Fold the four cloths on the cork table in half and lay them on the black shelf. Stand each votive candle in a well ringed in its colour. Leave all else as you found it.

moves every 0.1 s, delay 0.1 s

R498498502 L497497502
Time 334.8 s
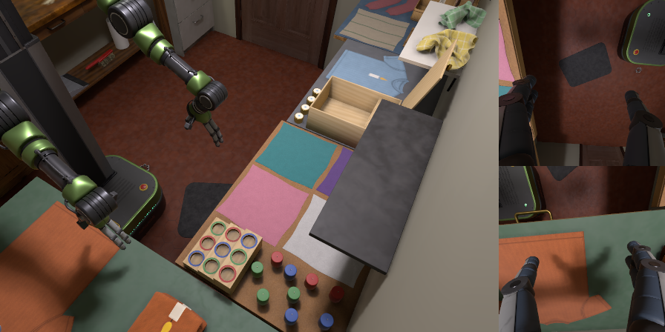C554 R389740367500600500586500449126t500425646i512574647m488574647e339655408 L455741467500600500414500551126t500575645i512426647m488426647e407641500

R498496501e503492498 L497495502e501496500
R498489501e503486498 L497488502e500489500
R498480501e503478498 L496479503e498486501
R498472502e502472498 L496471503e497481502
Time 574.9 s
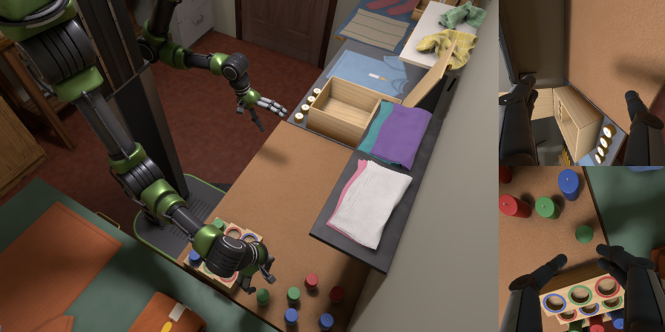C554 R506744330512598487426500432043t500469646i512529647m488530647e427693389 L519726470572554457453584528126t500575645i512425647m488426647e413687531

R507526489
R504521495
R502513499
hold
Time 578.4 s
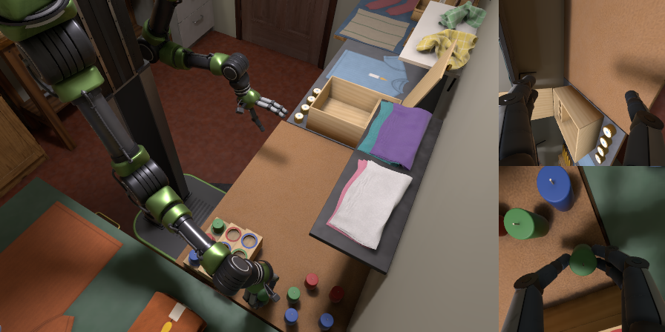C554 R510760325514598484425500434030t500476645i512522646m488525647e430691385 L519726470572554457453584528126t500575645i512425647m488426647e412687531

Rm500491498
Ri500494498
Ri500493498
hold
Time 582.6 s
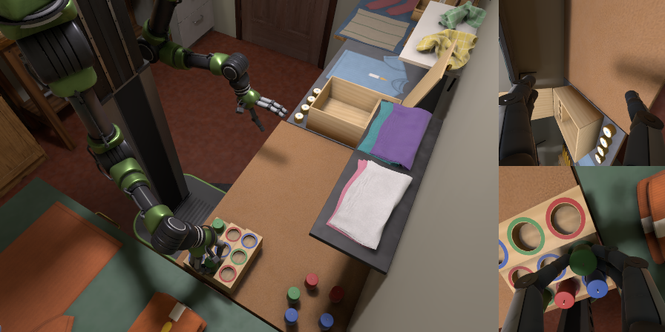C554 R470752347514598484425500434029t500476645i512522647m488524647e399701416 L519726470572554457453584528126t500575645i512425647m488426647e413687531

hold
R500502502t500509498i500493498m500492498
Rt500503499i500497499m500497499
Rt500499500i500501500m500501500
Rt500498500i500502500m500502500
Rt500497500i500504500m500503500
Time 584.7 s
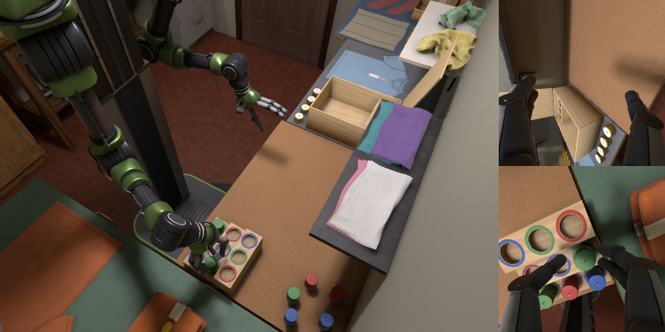C554 R473744345514598484424500435046t500468646i512531647m488531647e401701414 L519726470572554457453584528126t500575645i512425647m488426647e413687531

R543496475498507499500
R544498474498506499500
R544500475498506499500
R544500475498506498500
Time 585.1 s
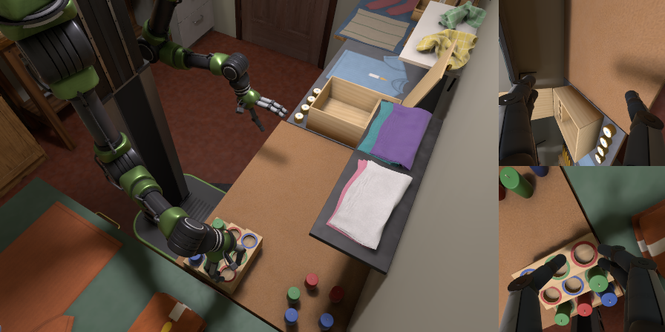C554 R486742337514597481419500442046t500468646i512531647m488531647e409700405 L519726470572554457453584528126t500575645i512425647m488426647e413687531

R544500476498505498500
R544500475498505498500
R544500476498505499500
R543500476498505499500
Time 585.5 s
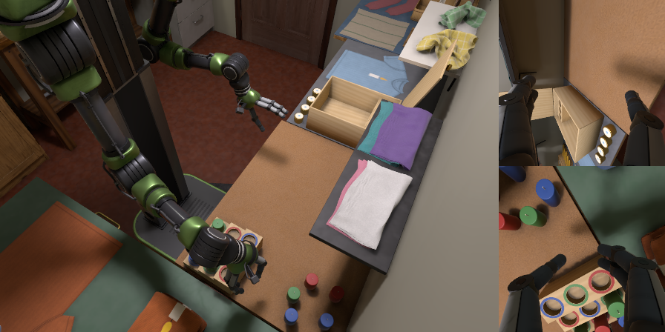C554 R501742329514597478415500447046t500468646i512531647m488531647e419697396 L519726470572554457453584528126t500575645i512425647m488426647e413687531

R542500476498505499500
R540499477498505499500
R538499478498506498500
R536500480498506498500
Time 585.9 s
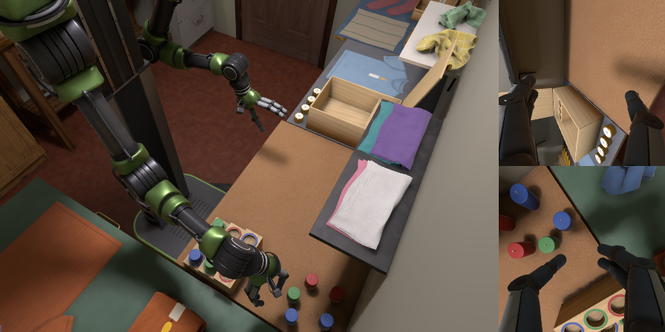C554 R515742320513596476412500452046t500468646i512531647m488531647e430692387 L520726470572554457453584528126t500575645i512425647m488426647e413687531

R534507482498505498500
R530515484498504499500
R523522487498503499500
R517525491
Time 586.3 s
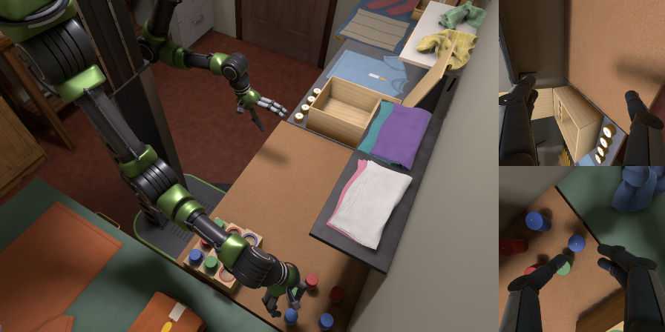C554 R526744313513596473410500457046t500468646i512531647m488531647e440685381 L519726470572554457453584528126t500575645i512425647m488426647e412687531

R510524496
R505519499499501500500
R501512501
hold
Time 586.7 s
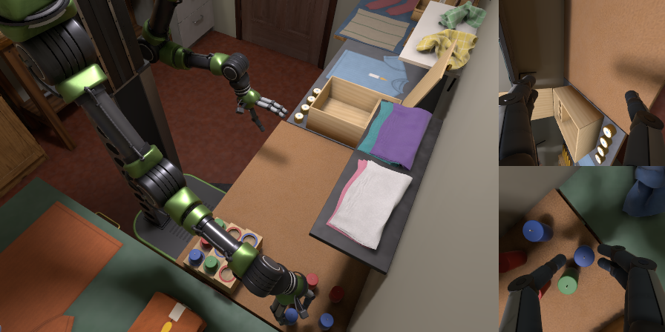C554 R531752310513595472409500459046t500468646i512531647m488531647e445681377 L520726470572554457453584528126t500575645i512425647m488426647e412687531

hold
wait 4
R500499503
hold
hold
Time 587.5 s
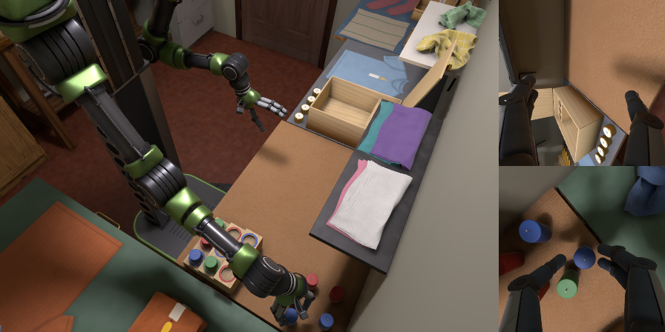C554 R531753310513595472409500459046t500468646i512531647m488531647e445680377 L519726470572554457453584528126t500575645i512425647m488426647e412687531

hold
hold
R498502502t500498500i500503500m500502500
R497505503
R497509503t500498500i500502500m500502500
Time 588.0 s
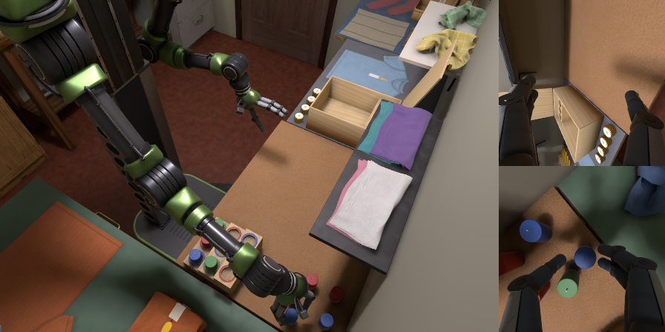C554 R531754311513595472409500459047t500467646i512532647m488532647e445680377 L519726470572554457453584528126t500575645i512425647m488426647e412687531

R498511503
R499512503
R499513503
R499512503
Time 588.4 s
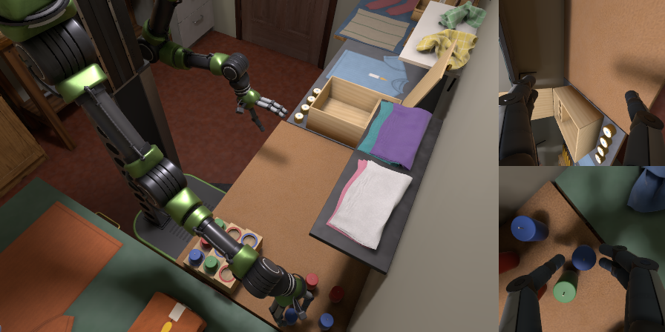C554 R530757311513595472409500459050t500466646i512533647m488533647e445680377 L519726470572554457453584528126t500575645i512425647m488426647e412687531

R499510502
hold
hold
hold
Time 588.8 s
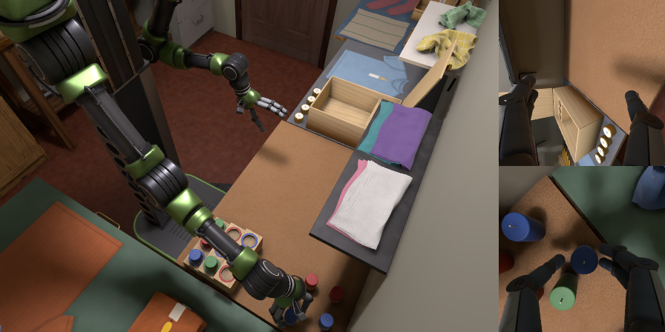C554 R530760311513595472409500459050t500466646i512533647m488533647e446679376 L519726470572554457453584528126t500575645i512425647m488426647e412687531

hold
Rt500504500i500496500m500496500
Rt500505500i500495500m500495500
Rt500505500i500495500m500495500
Rt500505500i500495500m500495500
Rt500505500i500495500m500495500
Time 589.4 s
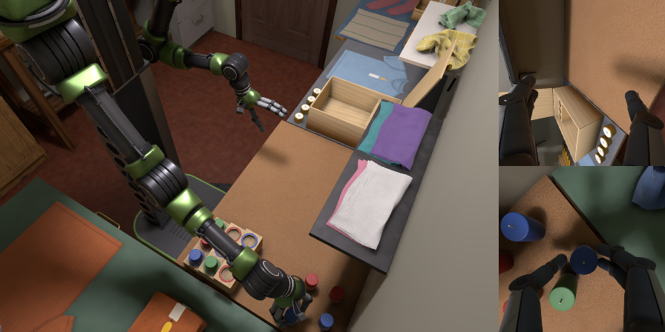C554 R530761311513595472409500459042t500470646i512529647m488529647e447679376 L519726470572554457453584528126t500575645i512425647m488426647e412687531

Rt500505500i500495500m500495500
Rt500505500i500495500m500495500
Rt500501500i500495500m500498500
Ri500498500m500500499
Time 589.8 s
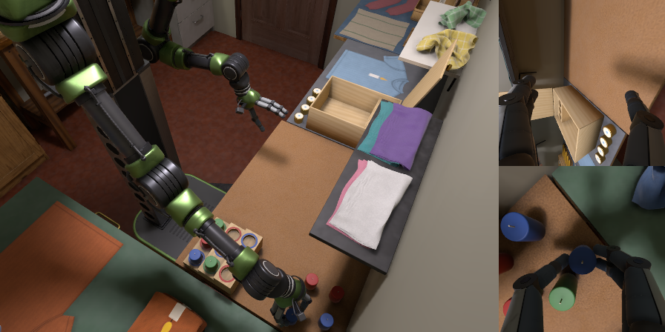C554 R530761311513595472409500459032t500475646i512524647m488525647e447679376 L519726470572554457453584528126t500575645i512425647m488426647e412687531

Rt500505498i500497499m500496499
Rt500510497i500495498m500493498
Rt500511497i500494498m500492498
hold
Ri500493498m500492498
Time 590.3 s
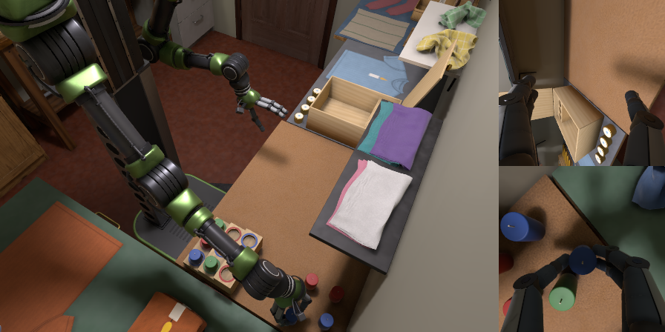C554 R530761311513595472409500459030t500476645i512523646m488524646e447679376 L519726470572554457453584528126t500575645i512425647m488426647e412687531

hold
hold
R499494503t500510497m500491498
R499489502
R499481502i500492498
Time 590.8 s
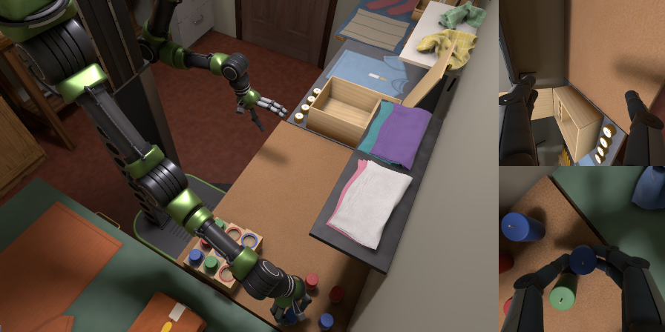C554 R530760311513595472409500459030t500476645i512523646m488524646e446679376 L519726470572554457453584528126t500575645i512425647m488426647e412687531

R499475502
R498467504
R495462507
R490458512501499500500
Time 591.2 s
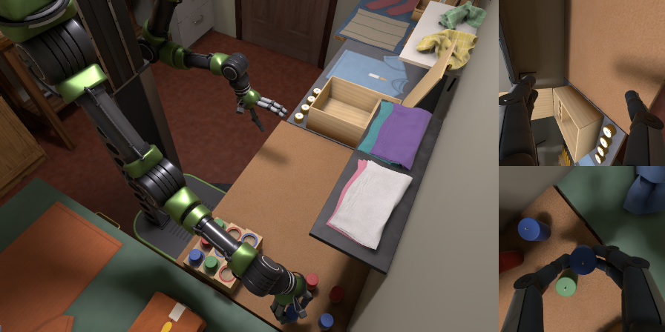C554 R530752311513595472409500459030t500476645i512523646m488524647e444681378 L519726470572554457453584528126t500575645i512425647m488426647e412687531

R484458517
R477465523500499500500
R472475528500499500500
R468487532
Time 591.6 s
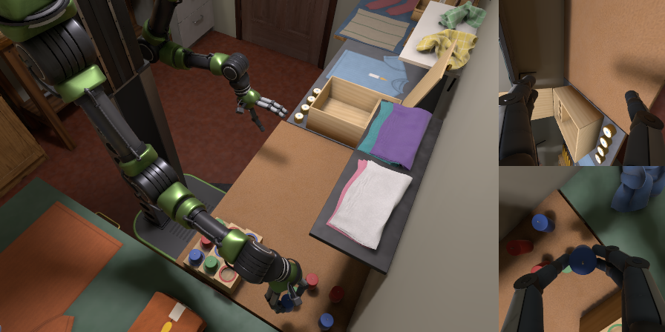C554 R525739316513595472409501458030t500476645i512523646m488524647e438687383 L519726470572554457453584528126t500575645i512425647m488426647e412687531

R467494534500499501500
R465498536500499501500
R464500537
R462500538500499500500
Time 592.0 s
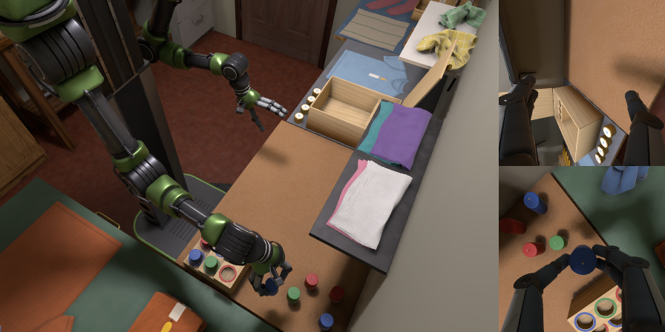C554 R514737327514595472410500457030t500476645i512523646m488524647e428694392 L519726470572554457453584528126t500575645i512425647m488426647e412687531

R462501538
R461500539500499500500
R462500539
R462500539500499501500
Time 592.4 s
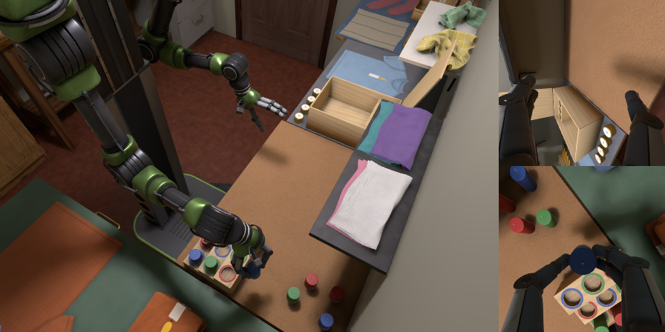C554 R501736339514595472410501456030t500476645i512523646m488524647e415699402 L519726470572554457453584528126t500575645i512425647m488426647e413687531

R463501538
R464501536500499501500
R466502535
R468506532500499500500
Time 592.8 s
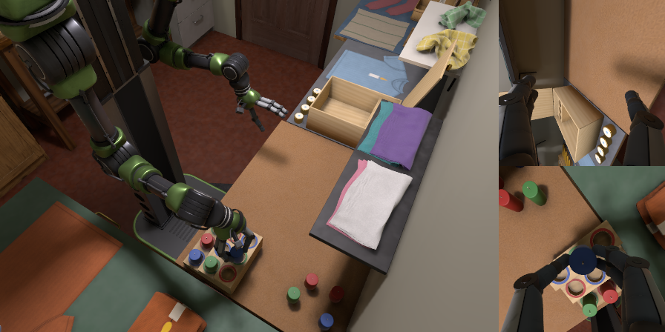C554 R489737350514595472410500455030t500476645i512523646m488524647e403701413 L519726470572554457453584528126t500575645i512425647m488426647e413687531

R472513530
R478519523
R485523517
R491522510
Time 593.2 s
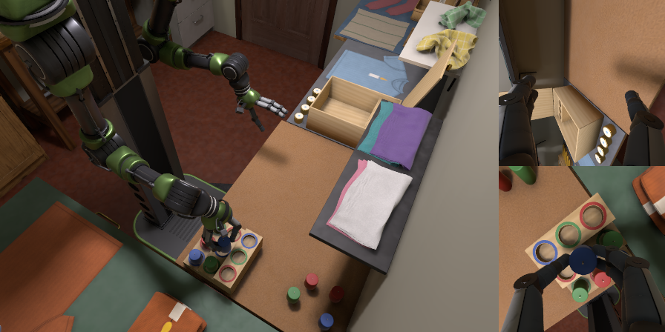C554 R480740359515595472411501455030t500476645i512523646m488524647e392700421 L519726470572554457453584528126t500575645i512425647m488426647e413687531

R496520506
R499513504
hold
R500503502500499501500
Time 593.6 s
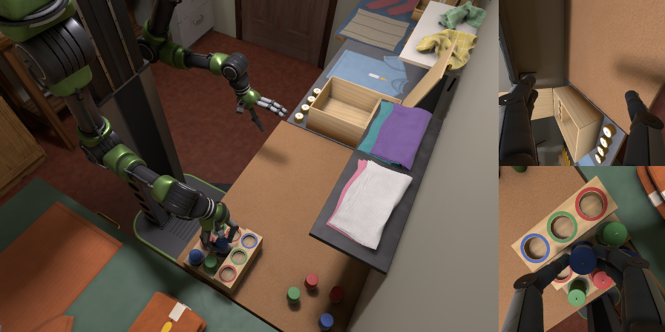C554 R478746360514595473411501455030t500476645i512523646m488524647e388699424 L519726470572554457453584528126t500575645i512425647m488426647e413687531

hold
hold
R501500501500500500500
R501502501
R501504501
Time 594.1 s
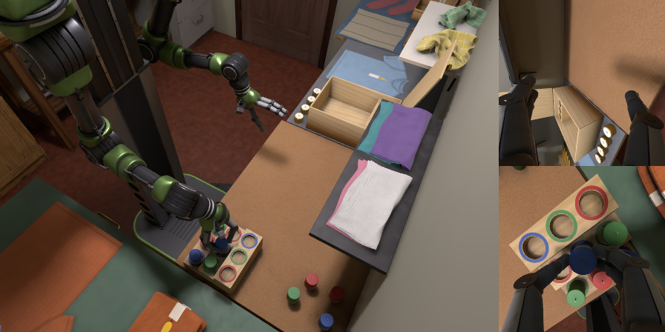C554 R478747360514595473411500454030t500476645i512523646m488524647e388699424 L519726470572554457453584528126t500575645i512425647m488426647e413687531

R501506501
R500507501
R500508502
R501508502
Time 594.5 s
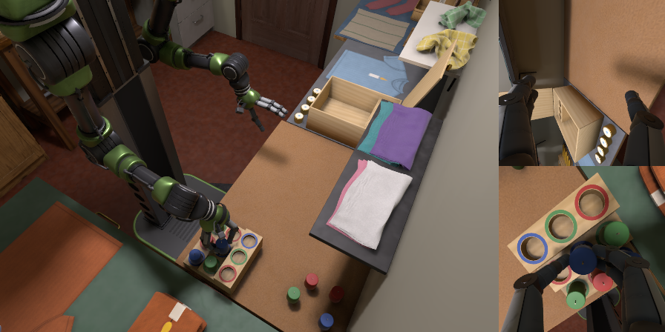C554 R478748360514595473411500454030t500476645i512523646m488524647e389699424 L519726470572554457453584528126t500575645i512425647m488426647e413687531

R501509502
R501508502
R501508502
R500508502
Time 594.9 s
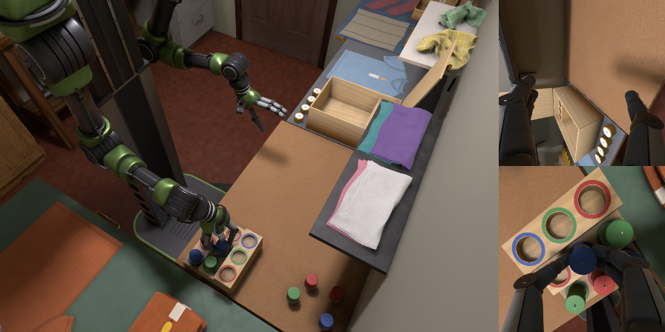C554 R478750360514595473411500454030t500476645i512523646m488524647e388699424 L519726470572554457453584528126t500575645i512425647m488426647e413687531

R501507502
hold
hold
hold
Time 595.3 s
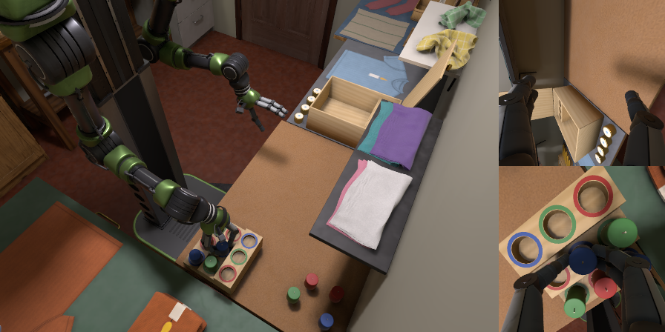C554 R478752360515595473411500454030t500476645i512523646m488524647e388699424 L519726470572554457453584528126t500575645i512425647m488426647e413687531

Rt500505499i500496499m500495499
Rt500499500i500499500m500499500
Rt500498500i500502500m500502500
Rt500498500i500503500m500503500
Rt500497500i500504500m500504500
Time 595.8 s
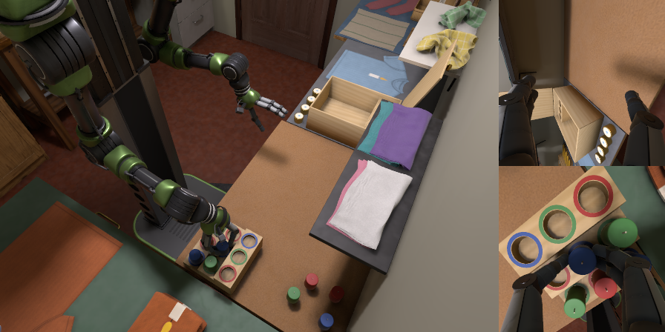C554 R478752360514595473411500454033t500474645i512524647m488525647e388699424 L519726470572554457453584528126t500575645i512425647m488426647e413687531

hold
R500501501i500503500
Rt500498500
hold
hold
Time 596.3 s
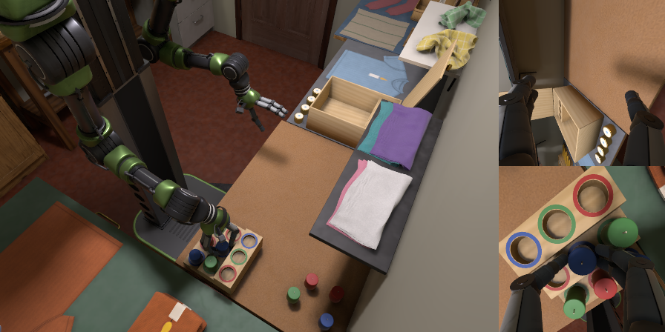C554 R478753360514595473411500454040t500471645i512528647m488529647e388699424 L519726470572554457453584528126t500575645i512425647m488426647e413687531

hold
hold
hold
R502501502
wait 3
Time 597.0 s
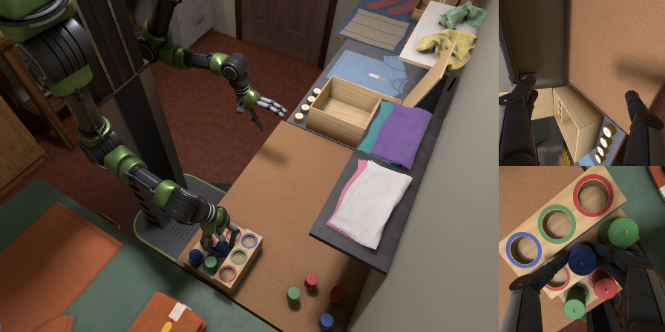C554 R478753360514595473411500454041t500470645i512528647m488529647e389699424 L519726470572554457453584528126t500575645i512425647m488426647e413687531

R501496501
R501489501
R502479501
R503473502500499500500
R507474502500494500500
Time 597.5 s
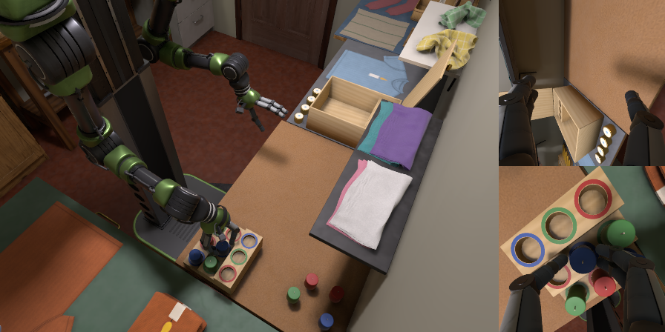C554 R478750360515595473411500454041t500470645i512528647m488529647e389699424 L519726470572554457453584528126t500575645i512425647m488426647e413687531

R511479501500489500500
R516484500500485500500
R519488499500483501500
R521492500500482501500
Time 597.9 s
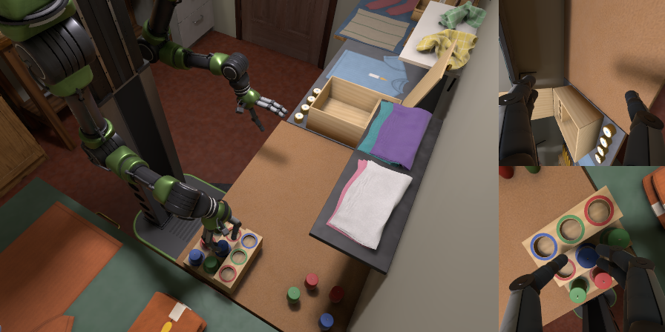C554 R481742360517595474416501446041t500470645i512528647m488529647e392700421 L519726470572554457453584528126t500575645i512425647m488426647e413687531

R521495499500482501500
R521498499500482500500
R520500499500482500500
R520501499500482500500
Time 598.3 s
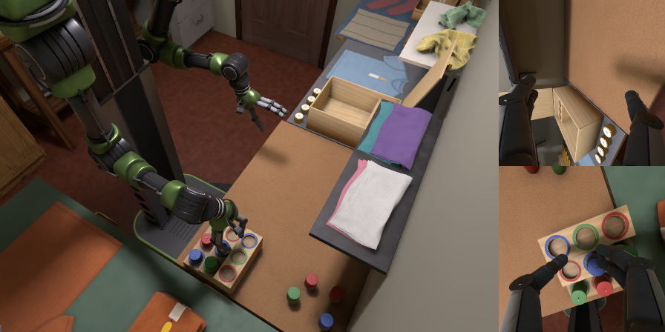C554 R488740359521595478428500430041t500470645i512528647m488529647e399701416 L519726470572554457453584528126t500575645i512425647m488426647e413687531

R520501499500482500500
R520501498500482500500
R520501498500482500500
R521501498500482500500
